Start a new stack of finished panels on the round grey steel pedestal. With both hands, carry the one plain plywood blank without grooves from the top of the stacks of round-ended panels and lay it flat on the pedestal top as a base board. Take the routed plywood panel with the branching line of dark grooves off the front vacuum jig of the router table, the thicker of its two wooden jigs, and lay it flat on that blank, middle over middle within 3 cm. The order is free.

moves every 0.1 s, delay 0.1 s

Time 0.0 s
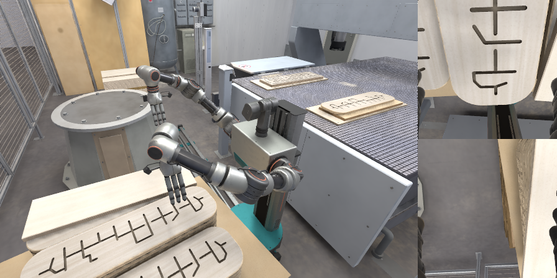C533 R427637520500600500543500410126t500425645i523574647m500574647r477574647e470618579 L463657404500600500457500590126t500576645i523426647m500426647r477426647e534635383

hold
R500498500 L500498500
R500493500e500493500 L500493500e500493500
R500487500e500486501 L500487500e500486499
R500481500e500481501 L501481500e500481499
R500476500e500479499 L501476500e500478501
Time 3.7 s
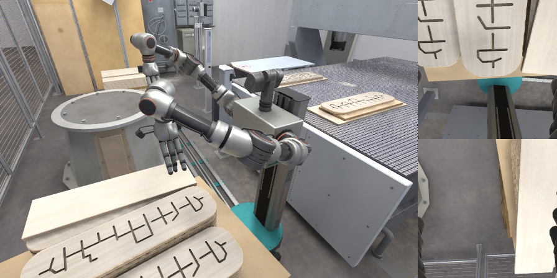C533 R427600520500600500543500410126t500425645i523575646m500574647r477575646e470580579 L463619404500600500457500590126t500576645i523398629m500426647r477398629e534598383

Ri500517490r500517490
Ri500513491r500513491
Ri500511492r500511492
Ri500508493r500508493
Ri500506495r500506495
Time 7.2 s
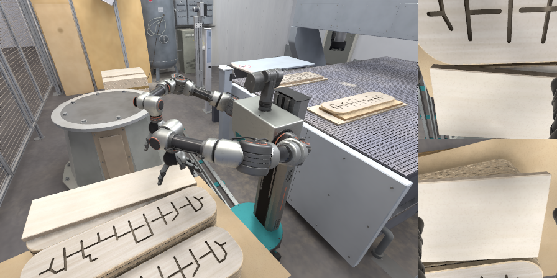C533 R434664489500600500591500543126t500424645i523603629m500574647r477603629e452608570 L464664425500600500409500458126t500576645i523398629m500426647r477398629e534603380

R500500500
B500493499
B500478498
B500464497
B500458496
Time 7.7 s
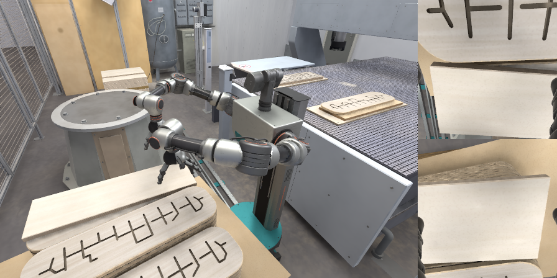C533 R433663491500600501591500542126t500424645i523603629m500574647r477603629e450608574 L463664428500600501409500458126t500576645i523398629m500426647r477398629e532603384

B499463496
B499477498
hold
hold
hold
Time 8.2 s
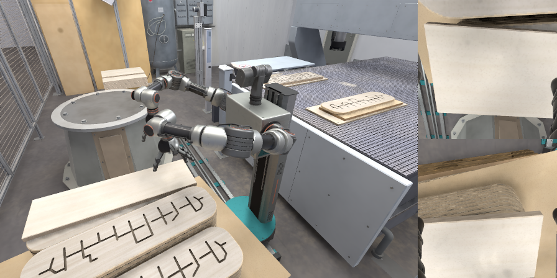C533 R426664510500600499591500541126t500424645i523603629m500574647r477603629e445608590 L455663446501600499409500459126t500576645i523398629m500426647r477398629e524603399

hold
hold
hold
hold
hold
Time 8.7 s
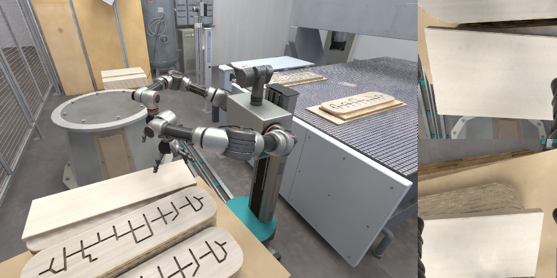C533 R426664508500600500591500541126t500424645i523603629m500574647r477603629e445608589 L455663445500600500409500459126t500576645i523398629m500426647r477398629e524603398

hold
hold
R491508492 L490508494
R481516482499500499500 L480516485501500500500
R475521476499500498500 L473522480502500500500
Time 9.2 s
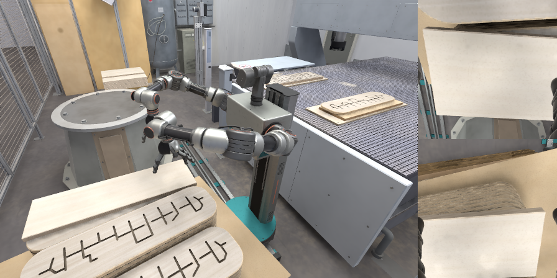C533 R425665507500600500591500541126t500424645i523603629m500574647r477603629e444608587 L454664443500600500409500459126t500576645i523398629m500426647r477398629e524604398

R473523474498500499500 L471523480503500500500
R474523475498500499500 L471523480
R474522476 L472522480501500501500
R473522475498500500500 L471522480502500501500
R473523474498500499500 L471523480502500501500
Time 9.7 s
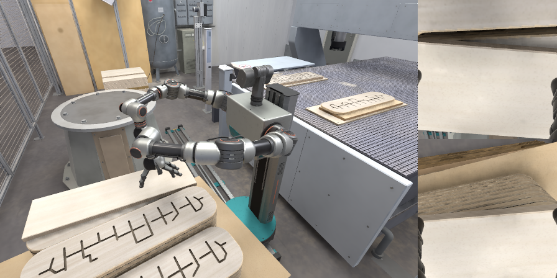C533 R411677493504600498591497542126t500424645i523603629m500574647r477603629e441618571 L439677432501600504409503459126t500576645i523398629m500426647r477398629e516616401

R473523474498500499500 L471524480501500501500
R473522475498500500500 L471523480501500501500
R475521477498500500500 L473521482501500501500
R479518480 L477518485501500502500
R488510488 L486510491
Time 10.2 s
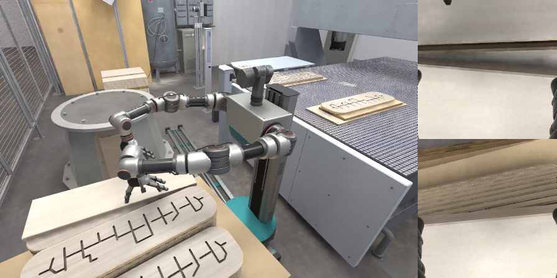C533 R396689480508600495591495542126t500424645i523603629m500574647r477603629e443630549 L423689422502600508409505459126t500576645i523398629m500426647r477398629e505630412

R496503495 L495503497
hold
hold
R498507497 L498508498
R497515494 L496515497
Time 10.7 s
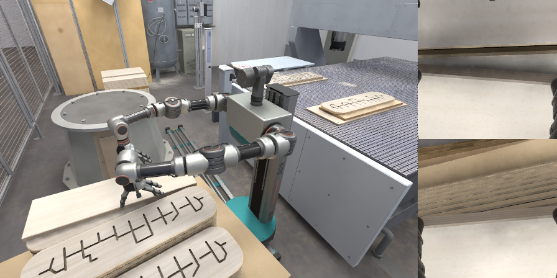C533 R393691477507600494591496542126t500424645i523603629m500574647r477603629e445634542 L420691419500600509409504459126t500576645i523398629m500426647r477398629e503633416

R498518495 L496518499
R500515496 L497515501
R502509495500499500500 L498509505
R503503492500497500500 L497504508500502500500
R505501490500496500500 L495501510500504500500
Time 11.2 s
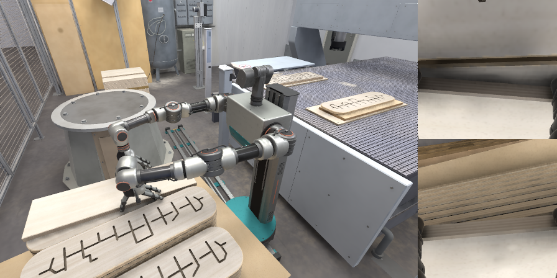C533 R393699474507600494591496542126t500424645i523603629m500574647r477603629e447639537 L418699420500600509409504459126t500576645i523397629m500426647r477398629e501638418

R507501487499494500500 L494500514501507500500
R508499485499492500500 L493499517501508500500
R510497483498490500500 L493497520501509501500
R511494483497490500500t500498499 L494494520501510502500t500502499
R511490484497490501500t500497498 L495490520502511503500
